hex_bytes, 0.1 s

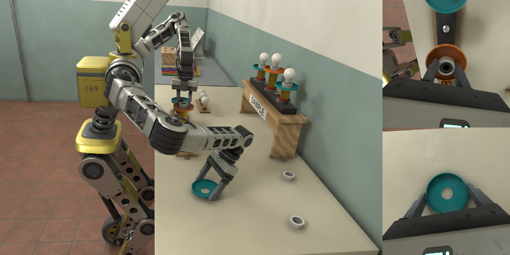R 91 601 800, -48 85 -19, -37 0 93, 97. L -2 480 1248, 0 100 0, 99 0 -12, 38. Base. Camera 618, 3 43 90, 100 -7 0

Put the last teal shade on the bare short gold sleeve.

8008008008008008004A78008008007FF802A87C50800800800
